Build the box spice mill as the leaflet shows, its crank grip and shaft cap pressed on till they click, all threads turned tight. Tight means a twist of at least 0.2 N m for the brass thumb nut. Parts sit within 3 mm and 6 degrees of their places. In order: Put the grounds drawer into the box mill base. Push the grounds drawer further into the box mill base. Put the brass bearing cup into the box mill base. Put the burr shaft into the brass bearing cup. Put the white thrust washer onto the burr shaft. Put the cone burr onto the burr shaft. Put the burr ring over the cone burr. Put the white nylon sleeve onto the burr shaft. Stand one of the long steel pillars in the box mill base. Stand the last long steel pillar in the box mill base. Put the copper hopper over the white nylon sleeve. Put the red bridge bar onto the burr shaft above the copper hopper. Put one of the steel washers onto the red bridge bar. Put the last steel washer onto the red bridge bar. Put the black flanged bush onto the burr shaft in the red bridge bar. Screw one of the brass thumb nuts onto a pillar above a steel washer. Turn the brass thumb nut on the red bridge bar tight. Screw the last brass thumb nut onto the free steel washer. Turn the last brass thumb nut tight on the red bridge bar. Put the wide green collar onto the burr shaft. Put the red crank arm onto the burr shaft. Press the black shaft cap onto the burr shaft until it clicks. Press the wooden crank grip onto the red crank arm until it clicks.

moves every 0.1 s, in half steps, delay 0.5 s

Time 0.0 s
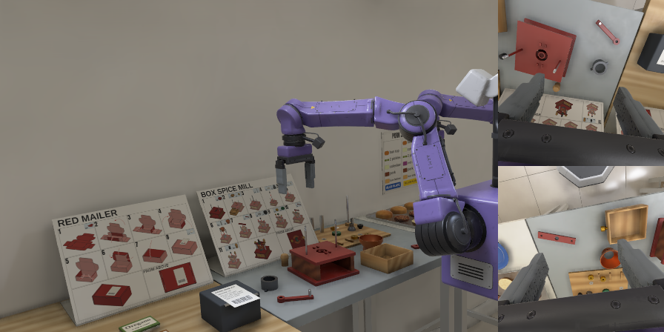C509 R643569618500600500417500444094e724533629 L531569579500600500418500443094e607522545

hold
R500496500 L500496500
R500486500e500488500 L500486500e500488500
R500474500e500472500 L500474500e500472500
R500460500e500458500 L500460500e500458500
R500448500e500452498 L500448498e500452498
R500440500e498448496 L500440498e498450496
R500442500e500450498 L500444500e498450498
R500450498e500450500 L500450500e500452500
R500454498e500452500 L500452500e500452500
R500452500e500452500 L500452500e500452500
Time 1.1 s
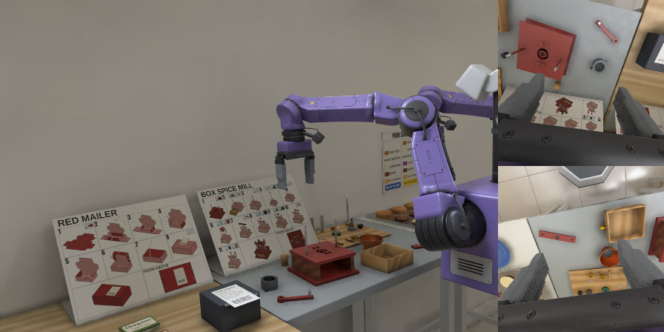C509 R643565618500600500417500444094e724529628 L531565579500600500417500443094e607518545

R500450500e500452500 L500450500e500452500
R500450500e500452500 L500452500e500452500
R500454500e500452500 L500452500e500452500
R500454500e502452500 L502454500e500452500
R502454500e500452500 L500452500e500452500
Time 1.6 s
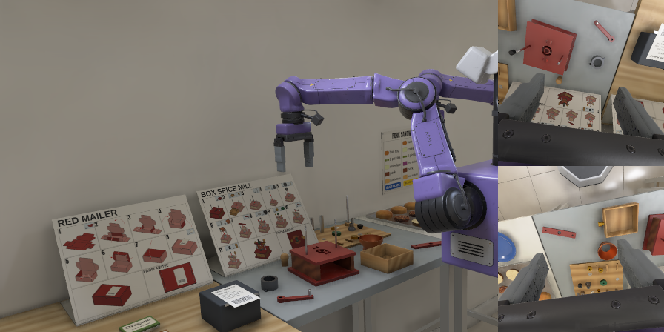C509 R643552618500600500417500444094e724517628 L531552579500600500418500443094e607507545

R502452500e500452500 L500452500e500452500
R500452500e500452502 L500452500e500452500
R500454500e500452502 L500456500e502452502
R500462500e500454504 L500462500e504452504
R500474500e502466504 L500474500e504464504
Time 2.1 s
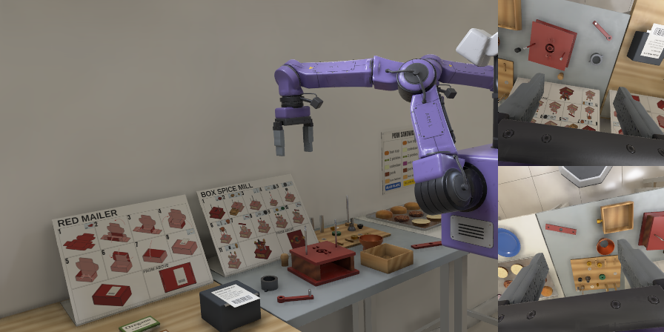C509 R643541618500600500417500444094e724506628 L531541579500600500418500443094e607495545

hold
hold
hold
hold
hold
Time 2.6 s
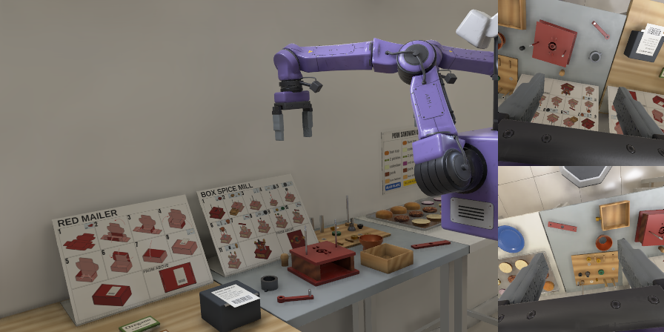C509 R643530618500600500417500444094e724495628 L531530579500600500418500443094e607484545

hold
Le494492484
Le487486470
hold
Le492492482
hold
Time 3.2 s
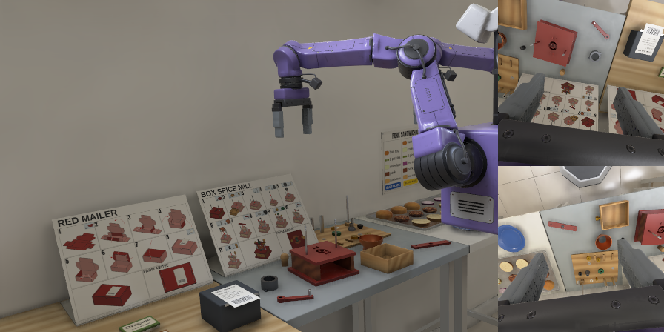C509 R643529618500600500417500444094e724493629 L531529579500600500417500443094e607482545

hold
hold
B502500501
B512500507
B527500516
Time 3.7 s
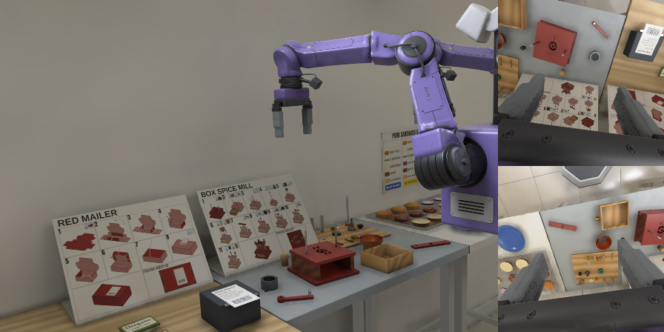C509 R643529618500600500417500444094e724492629 L531529579500600500418500443094e606480541

B538501523
B538501523
L490506508 B528500516
L502498496 B513500508
B508500515
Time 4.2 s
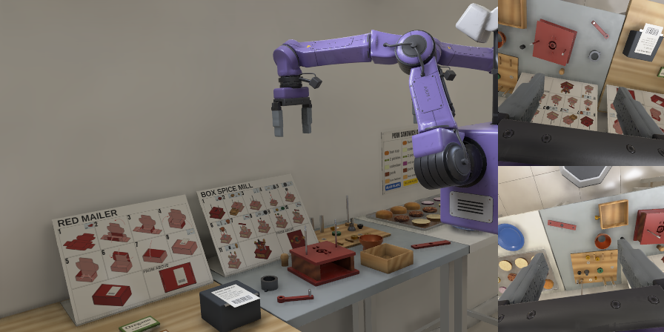C509 R641528619499600501418500443094e723492630 L530528578499600501418500442094e604480542

B512500531
R510494486 L510492486 B520501548
B525501559
L474514514 B527502562
B526501557
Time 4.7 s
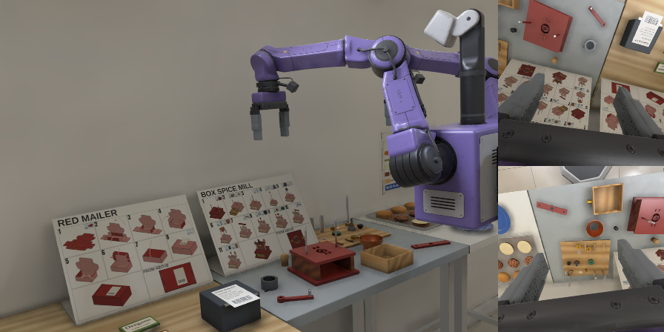C509 R624530633501600499422500438094e707492646 L515530585501600499422500438094e595480550

B520501544
B512500526
hold
R512498500 L510494502
L502500510
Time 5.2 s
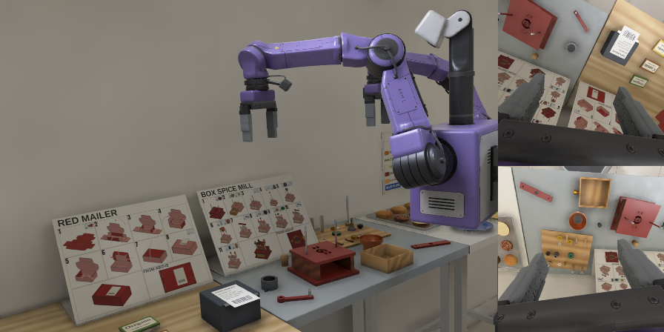C509 R602529631500600500435500424094e683492660 L504530564500600500435500424094e588480546

hold
R494500502
L498500496
hold
hold
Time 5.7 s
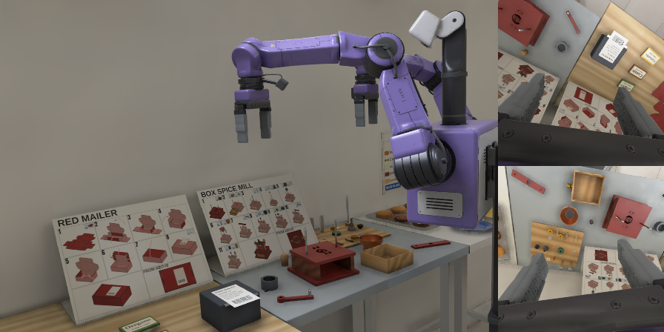C509 R596529629500600500440500420094e669492666 L502528555500600500440500420094e585480544

hold
hold
hold
R506534496500502500460
R514570494498504498460
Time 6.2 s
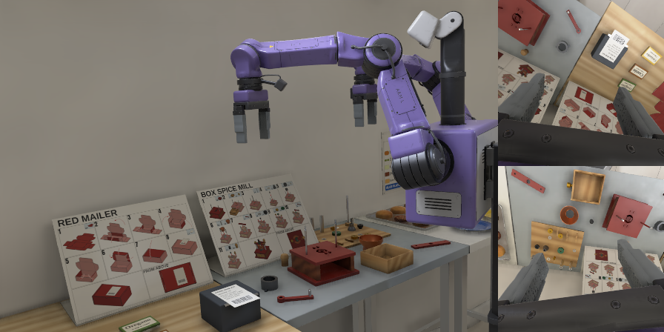C509 R595529630500600500440500420094e669492666 L502529556500600500440500420094e585480544

R522602494498508496460
R522612496496510496473
R524616496496512496500
R524616492494512496500
R524616490496514494500
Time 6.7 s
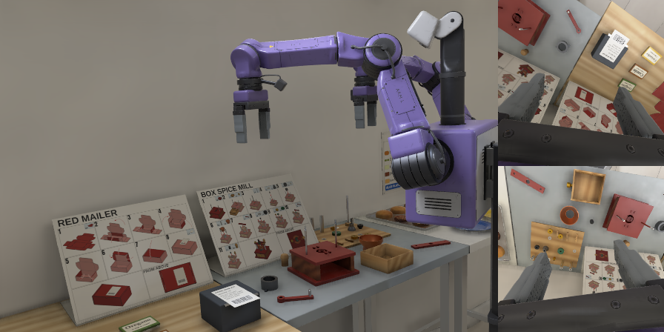C509 R596532630500600500439500421070e669493666 L502529556500600500440500420094e585480544

R524618490494514494500
R522618492494514494500
R522618494494514494500
R524616494494514496500
R524616492494514496500
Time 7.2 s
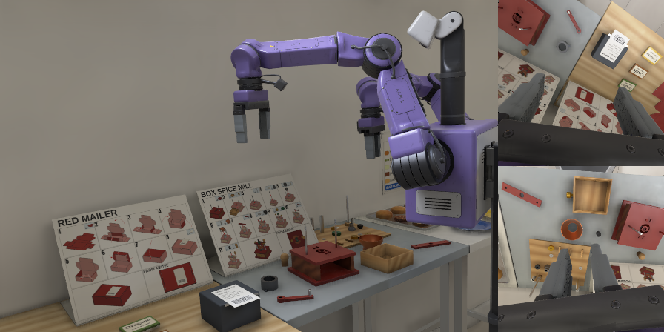C509 R601559628503600497433500426028e670502675 L502529556500600500440500420094e585480544

R524616490494514496500
R524616492496514496500
R522616492496512496500
R522614492496510498500
R518608494496508498500
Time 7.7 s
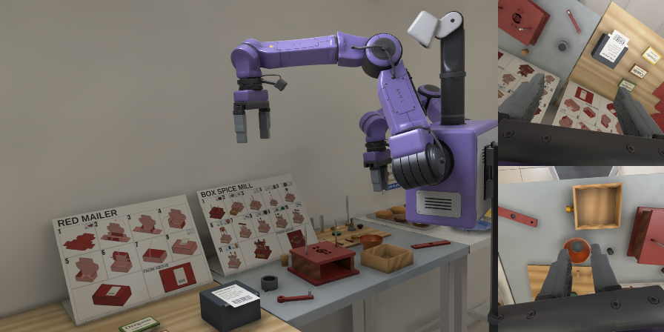C509 R606586626507599492425500434028e667512681 L502529556500600500440500420094e585480544

R514594496496508500500
R508562498
hold
hold
hold
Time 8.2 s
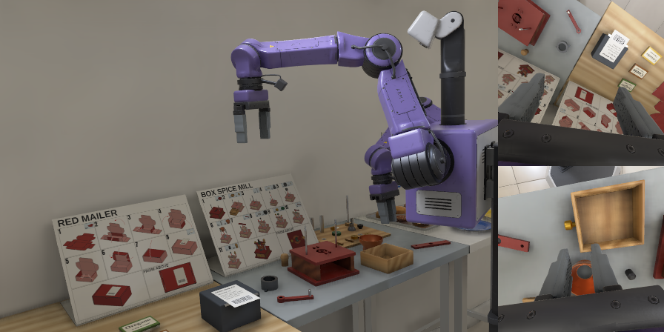C509 R612614624510599487418501442028e660523685 L502529556500600500440500420094e585480544

hold
hold
R500518502
R498536504500498498500
R500550502
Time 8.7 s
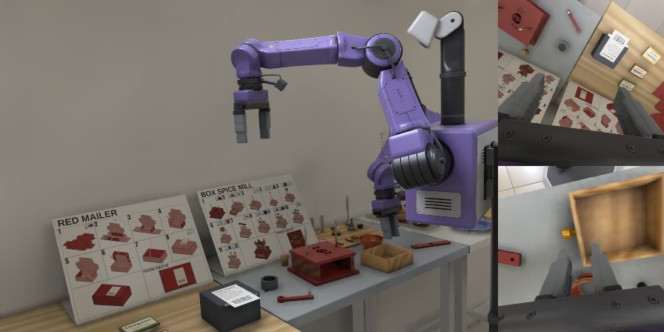C509 R613624624509598485417500444028e657529686 L502529556500600500440500420094e585480544

R498548502
R500542500
R500532500
R502518500
hold
hold
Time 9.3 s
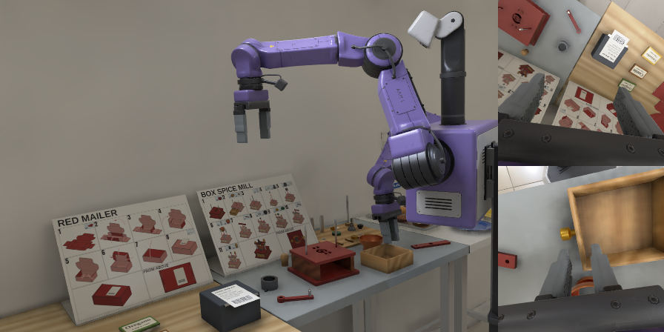C509 R613629624510598485417500444028e654531686 L502529556500600500440500420094e585480544

hold
R500500500500500500472
hold
hold
hold
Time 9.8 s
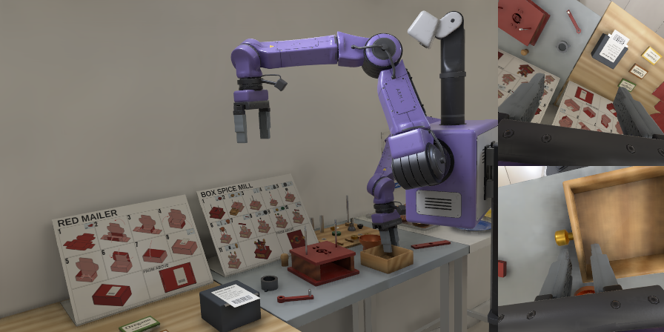C509 R613636624510598485417500444028e651535686 L502529556500600500440500420094e585480544

R498482492502504500500
R496452476502508500500
R487430450500518500500
R483424422498528500500
R478430400498536500500
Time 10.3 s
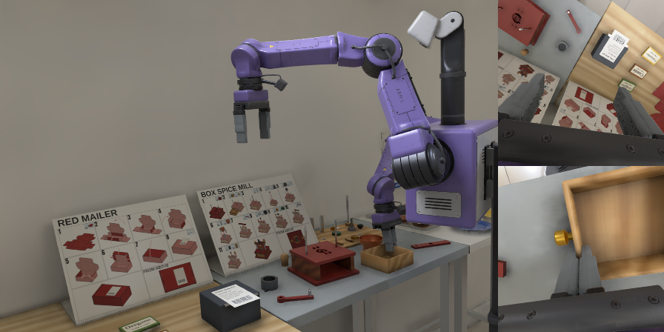C509 R613636624510598485417500444005e651535686 L502529556500600500440500420094e585480544

R474434392500542500500
R474436388498548500500
R472436388498552502500
R472434390498556502500
R470434393498558502500
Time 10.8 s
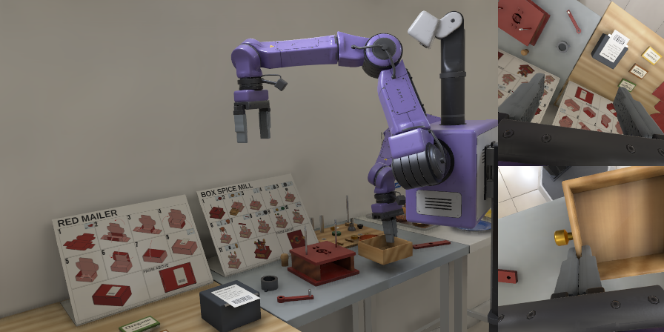C509 R610624614508599485410501456005e648531684 L502529556500600500440500420094e585480544

R464434395496560500500
R458436395496562500500
R446436401498562502500
R432436409498562502500
R425462423498560502500
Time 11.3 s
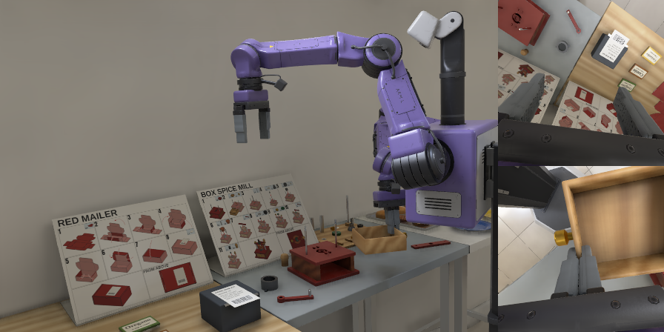C509 R604609589501599484400501495005e631528674 L502529556500600500440500420094e585480544

R423508441498560502500
R433560461500558502500
R454598479500554502500
R474618490498550502500
R488628498498546504500
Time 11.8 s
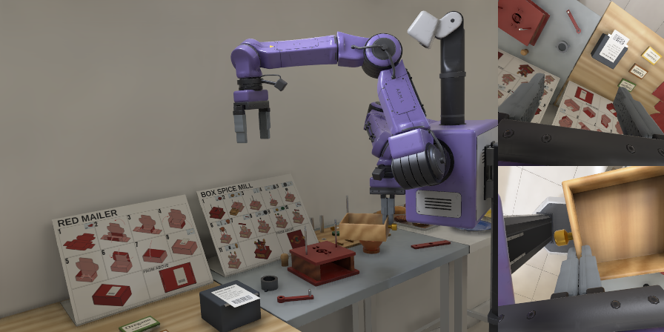C509 R592594566493599485410501543005e615523657 L502529556500600500440500420094e585480544

R496624502500540504500
R500616504500532502500
R502588504500522502500
R502550502
hold
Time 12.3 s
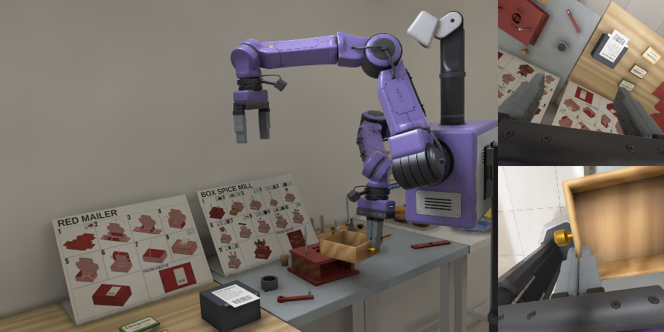C509 R580611559488599489438501578005e606530643 L502529556500600500440500420094e585480544

R502504502
R502500502
hold
hold
R498500504
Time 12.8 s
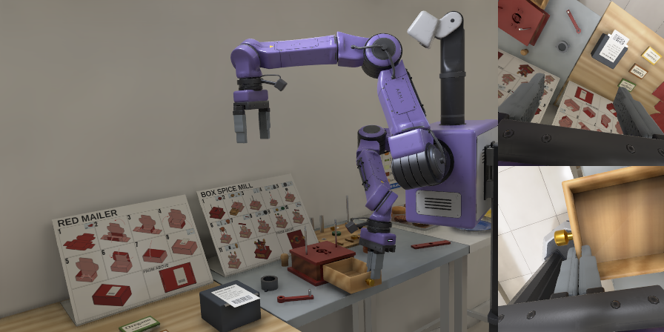C509 R579632559484598491454501589005e602543639 L502529556500600500440500420094e585480544

R498500506
R500500508
R500500508
R500502506502500500500
R498504504
R498506502
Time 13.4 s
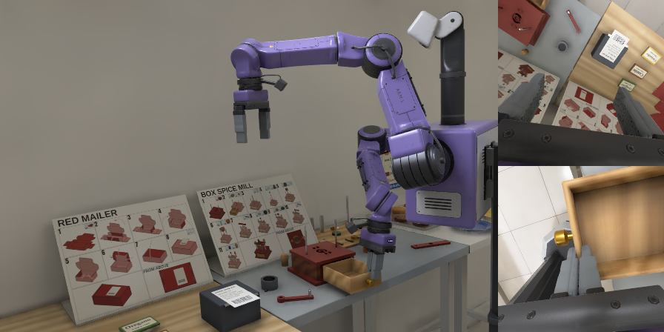C509 R579632559484598491454501589005e602543639 L502529556500600500440500420094e585480544

R498504504
R498502506
R498500508
R498500508
R496500508
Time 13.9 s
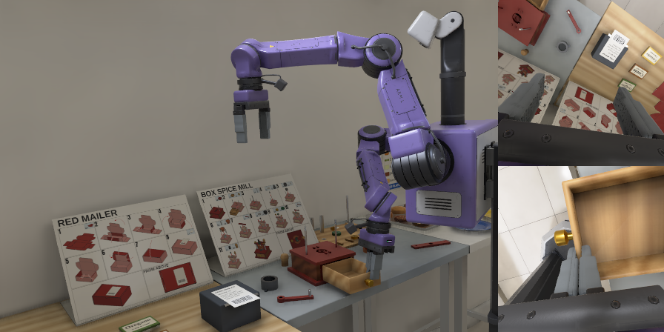C509 R579633561485598492454500589005e602543640 L502529556500600500440500420094e585480544

R496500506
R496500506
R498500506
R496500508
R496498508
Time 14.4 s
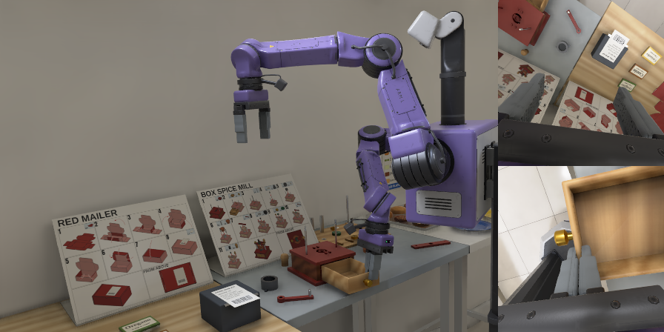C509 R579633562484598492454500589005e603543641 L502529556500600500440500420094e585480544

R496498508
hold
hold
R500500500
hold
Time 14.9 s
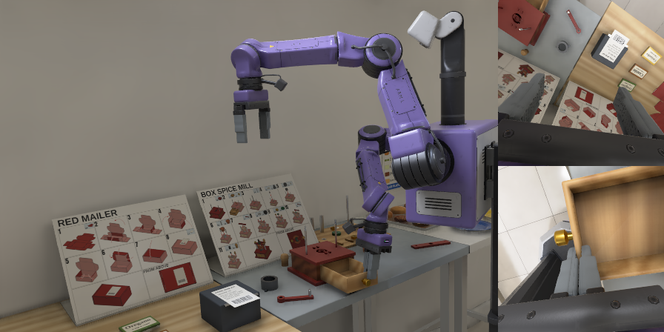C509 R578633563484598492454500589005e603543642 L502529556500600500440500420094e585480544

hold
R492500514
R485500528
R481498540
R481500540
R481500540
R479500540
R479500540
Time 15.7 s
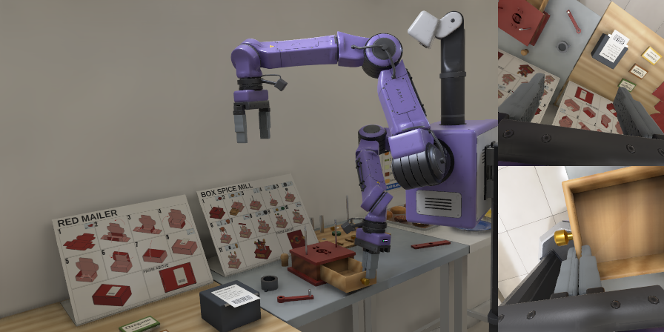C509 R577633565484598492454500589005e604543643 L502529556500600500440500420094e585480544

R481500538
R485500532
R488500524
R492500514500502498500
hold
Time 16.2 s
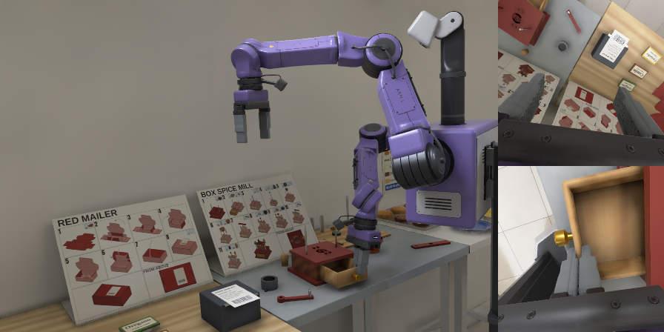C509 R573633574484598492454500589005e606542649 L502529556500600500440500420094e585480544

hold
hold
hold
R500500500500500500515
hold
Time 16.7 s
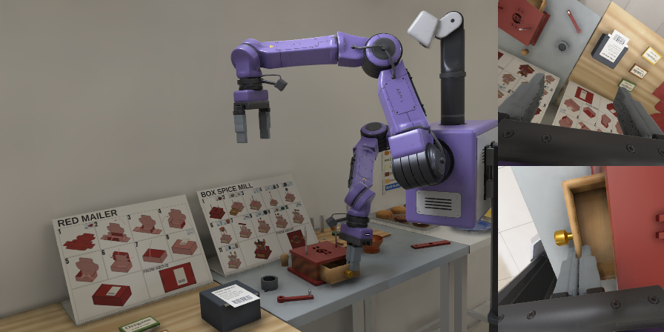C509 R569633580484598492454500589005e609541653 L502529556500600500440500420094e585480544

hold
R502500500
R502484500
R502454500
R500424496
R500404490
